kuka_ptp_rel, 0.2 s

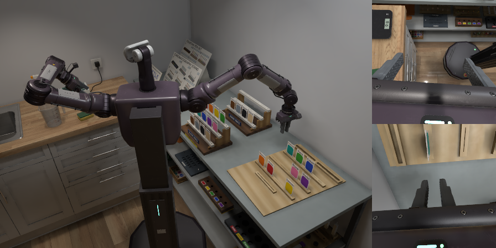R joints 13 130 -75 88 -32 41 56, 140 -711 152, 0 1 -100, -38 92 1, 20. L joints 42 131 -35 117 -54 66 50, 333 379 360, 22 -60 -77, -94 -35 0, 110. Torso joints 776. Base. Camera -1214 -172 1162, 82 0 -57, -3 -100 -5

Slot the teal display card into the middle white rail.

R: PTP_REL {A1 1.80, A2 -1.52, A3 -5.44, A4 -3.17, A5 2.47, A6 0.66, A7 -2.43}
L: PTP_REL {A1 -0.13, A2 -0.10, A3 0.12, A4 -0.06, A5 0.00, A6 -0.05, A7 0.07}
